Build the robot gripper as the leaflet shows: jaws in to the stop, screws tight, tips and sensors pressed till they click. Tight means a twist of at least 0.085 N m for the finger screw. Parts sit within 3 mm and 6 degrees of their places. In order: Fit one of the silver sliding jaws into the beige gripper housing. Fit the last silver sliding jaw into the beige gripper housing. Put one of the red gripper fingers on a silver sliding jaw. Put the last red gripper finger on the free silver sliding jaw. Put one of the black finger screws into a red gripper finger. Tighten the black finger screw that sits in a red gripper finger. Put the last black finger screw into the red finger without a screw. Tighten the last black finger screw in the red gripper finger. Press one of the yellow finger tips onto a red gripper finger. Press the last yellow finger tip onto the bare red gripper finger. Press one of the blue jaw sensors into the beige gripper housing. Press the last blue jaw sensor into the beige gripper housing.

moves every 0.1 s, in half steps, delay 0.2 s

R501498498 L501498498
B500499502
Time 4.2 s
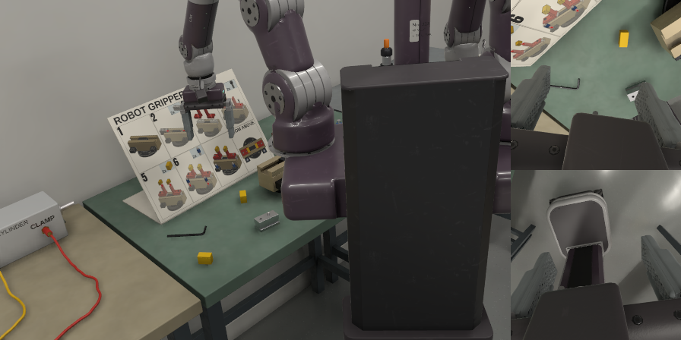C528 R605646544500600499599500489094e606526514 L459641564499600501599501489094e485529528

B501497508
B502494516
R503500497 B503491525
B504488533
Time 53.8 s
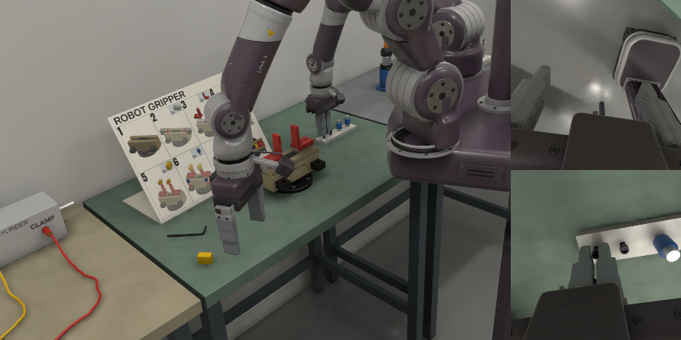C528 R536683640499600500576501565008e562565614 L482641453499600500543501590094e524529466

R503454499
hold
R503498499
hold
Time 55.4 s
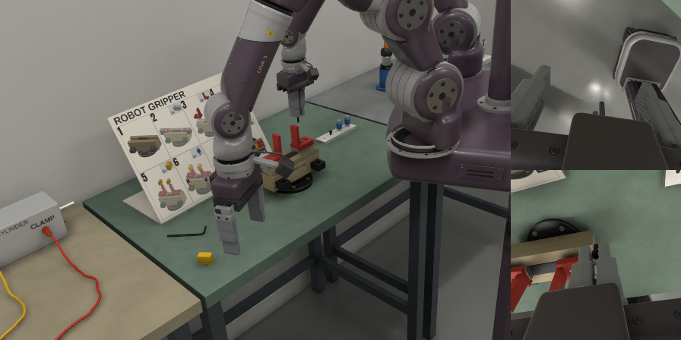C528 R515651605500600501576500565008e558542587 L482641453499600500543501590094e524529466

R447450411
R446472409
R448504414498500499500
R460548432
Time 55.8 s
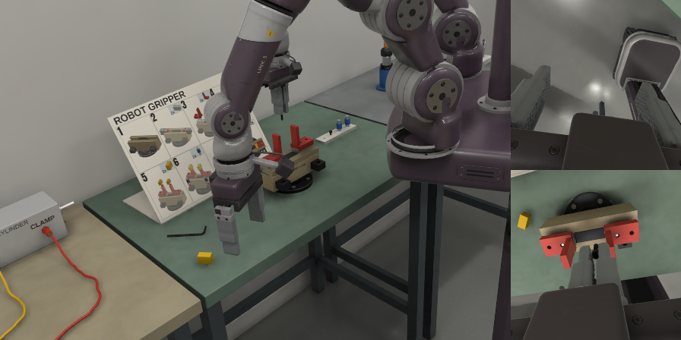C528 R503640587500600501576499565008e556538576 L482641453499600500543501590094e524529466

R474582456
R485586474
R492564483
R498534490
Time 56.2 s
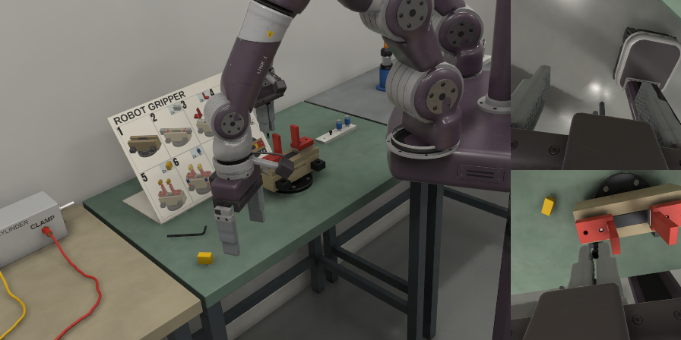C528 R494651572501600501576498565008e546550569 L482641452499600500543501590094e524529466

hold
hold
R504500502
hold
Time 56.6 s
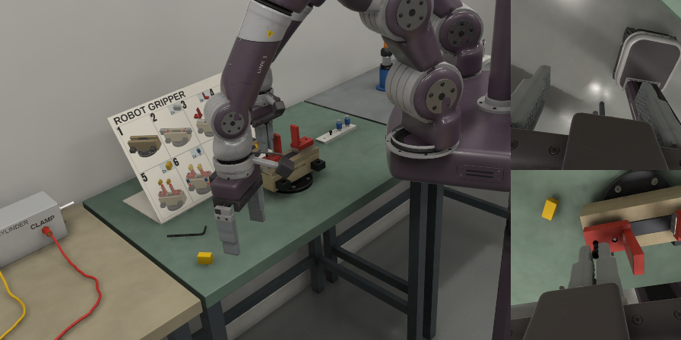C528 R493658570500600500576500565008e544553568 L482641453499600500543501590094e524529466

hold
hold
R504498502
hold
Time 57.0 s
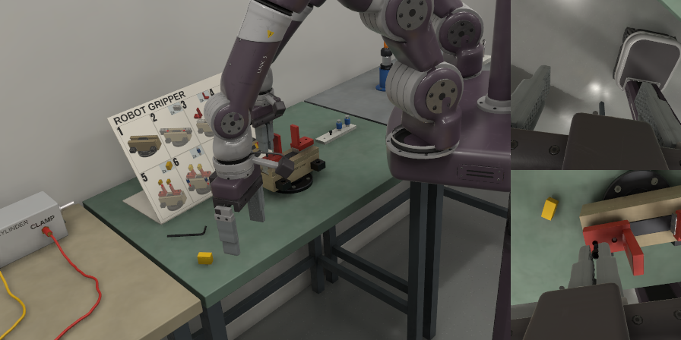C528 R493658570500600500576500565008e544553568 L482641453499600500543501590094e524529466

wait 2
R502502501
R502506501
R502508501
R502508501
R502508501
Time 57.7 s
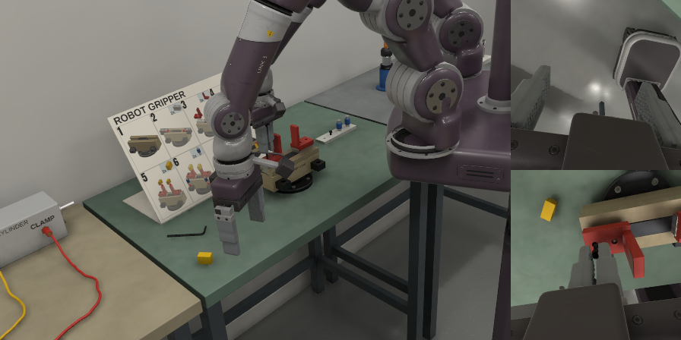C528 R493659570500600500576499565008e544554568 L482641453499600500543501590094e524529466

R504510502
R504510502
R502510501
R502508501
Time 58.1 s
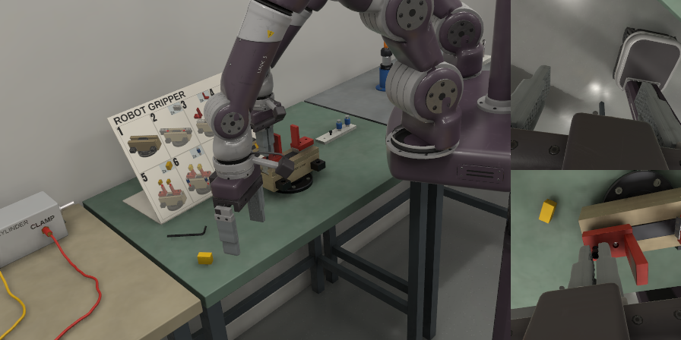C528 R493661570500600500576499565008e543555568 L482641453499600500543501590094e524529466

R504496502
hold
hold
hold
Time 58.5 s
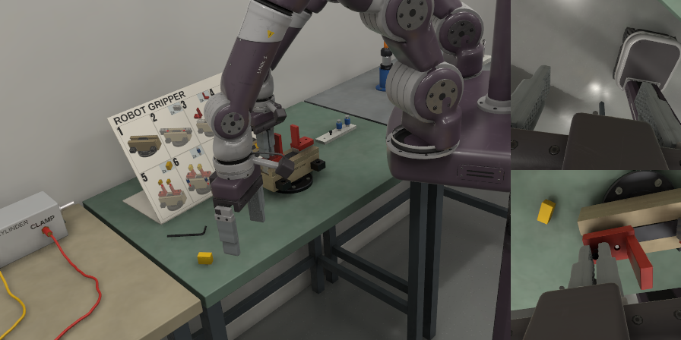C528 R493662570500600500576500565000e543556568 L482641453499600500543501590094e524529466

hold
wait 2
R503496499500500500519
hold
hold
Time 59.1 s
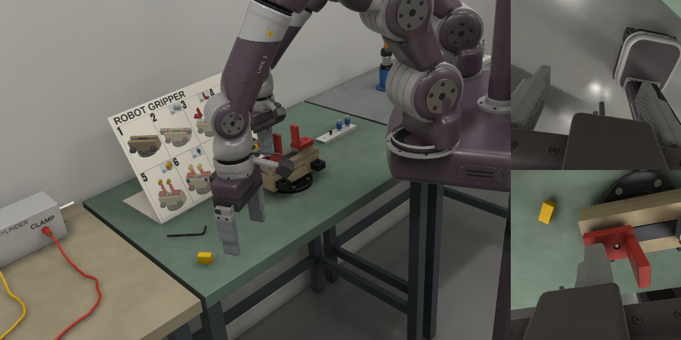C528 R493662570500600500576499565006e543555568 L482641453499600500543501590094e524529466

R504498502
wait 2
R504504502
R504510500500500500481
R504508500
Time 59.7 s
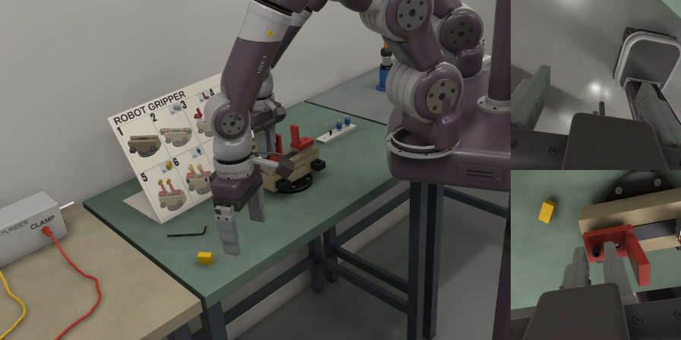C528 R493662570500600500576499565019e543555568 L482641453499600500543501590094e524529466

hold
hold
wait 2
R502502501500522500500
R502502501500546500500
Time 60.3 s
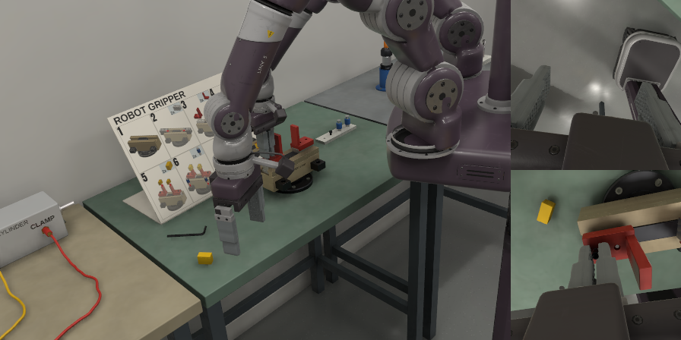C528 R493663570500600501576499565008e543556568 L482641453499600500543501590094e524529466

R502502501499570502500
R502502501497590501500
R502502501497600501500
R502502501500600500500
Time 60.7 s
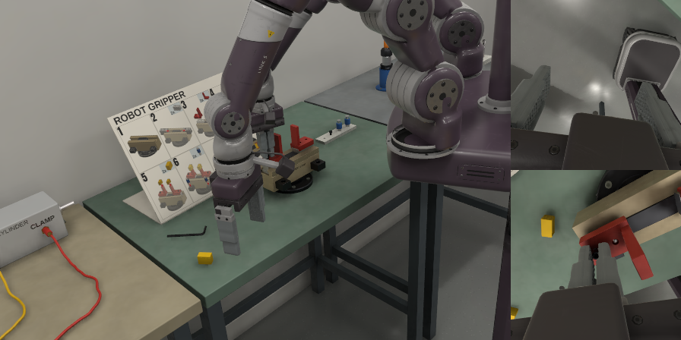C528 R493663570500600500598500522008e542556568 L482641453499600500543501590094e524529466

R502502501500600500500
R502502501499602502500
R502504501499604502500
R502504501499600502500
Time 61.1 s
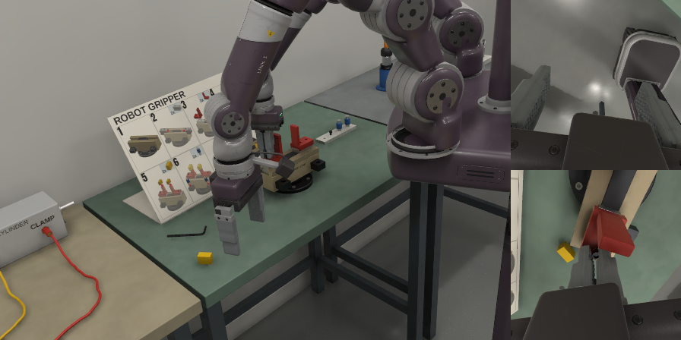C528 R493663570501600500587499451008e542556568 L482641453499600500543501590094e524529466

R502502501500582500500
R502502501500560500500
R502502501499532502500
hold
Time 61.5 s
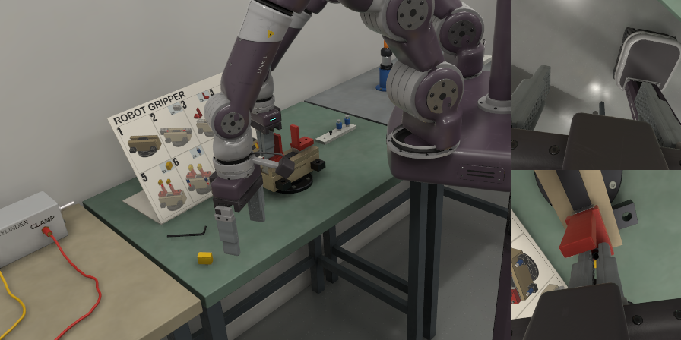C528 R493663570501600500544500410008e542556568 L482641453499600500543501590094e523529466

R502502501500502500500
hold
hold
R502498501
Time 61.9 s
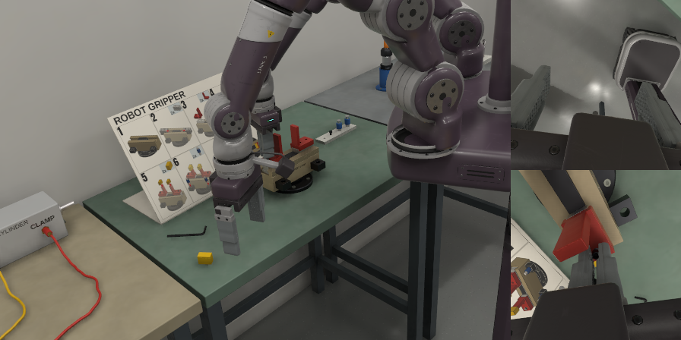C528 R493663570501600500540500408008e542556568 L482641453499600500543501590094e523529466

hold
hold
hold
R502498501500500500514
R502498501500500500509
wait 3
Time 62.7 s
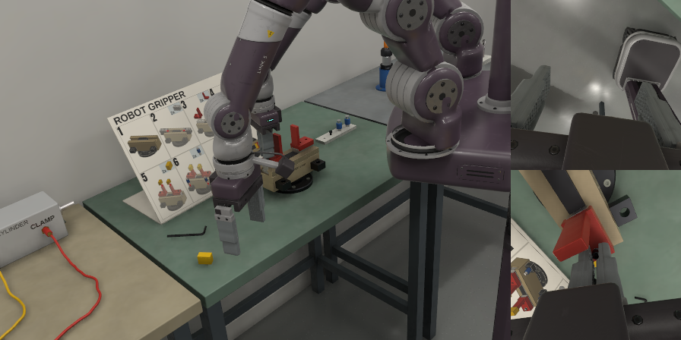C528 R493663570501600500540500408008e542556568 L482641453499600500543501590094e524529466

hold
R504500502500498500500
R504500502499480502500
R504502500499456502500
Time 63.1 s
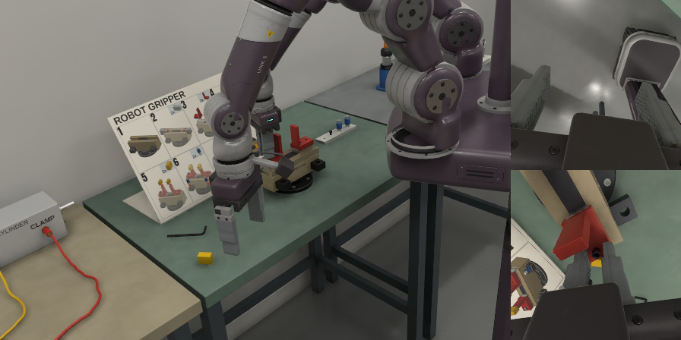C528 R493663570501600500540500408017e542556568 L482641453499600500543501590094e524529466

R504500500500426500500
R504500502500400500500
R502498501500386500500
R504498502500384500500
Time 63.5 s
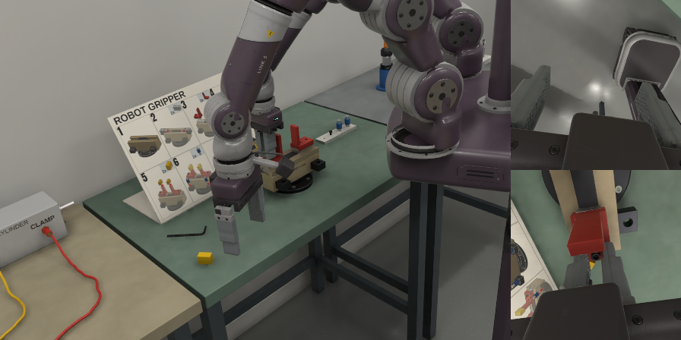C528 R493663570500600500580500440017e542556568 L482641453499600500543501590094e524529466

R504498502502382501500
R504500502502382501500
R502498501500384500500
R502498501501382498500
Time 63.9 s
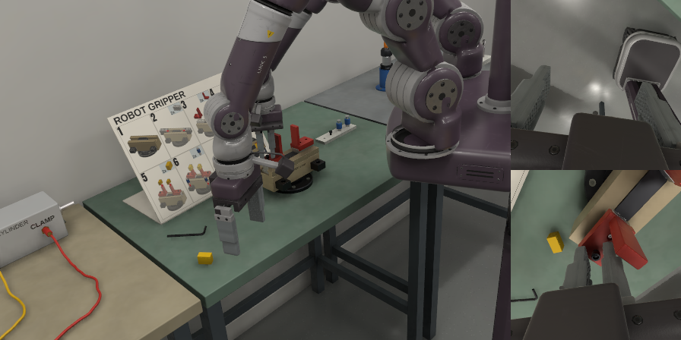C528 R493663570500600500597500522017e542556568 L482641453499600500543501590094e524529466

R502498501501382498500
R502500501500384500500
R504498502500384500500
R504498502502382501500
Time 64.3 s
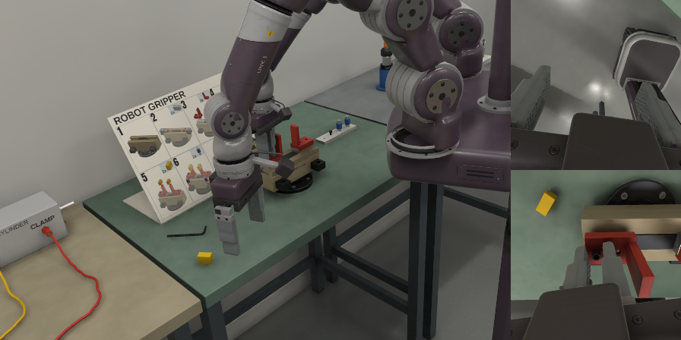C528 R493663570501600500554499584017e542556568 L482641453499600500543501590094e524529466

R503498499502384501500
R503498499500384500500
R504498502500384500500
R503498503500384500500
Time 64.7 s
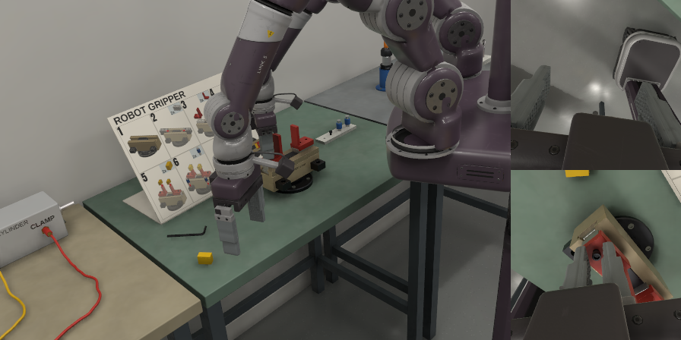C528 R493663570500600500461500592017e542556568 L482641453499600500543501590094e524529466

R502498501502382501500
R502498501502382501500
R502498501502382501500
R504498502500384500500
